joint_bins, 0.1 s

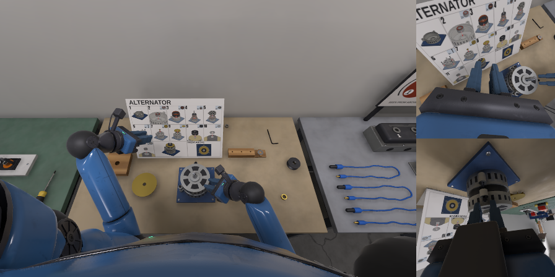R joints -28 -22 123 24 -65 144, 348 17 110, 34 59 -73, -87 49 0, 20. L joints 28 -3 136 39 -103 139, 457 264 266, 60 -38 -71, -53 -85 0, 20. Torso joints 786. Base. Camera 99 5 848, 53 4 -84, 8 -100 0

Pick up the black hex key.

136 132 129 128 120 129 67 128 128 128 128 128 128 55 128 128 128 128
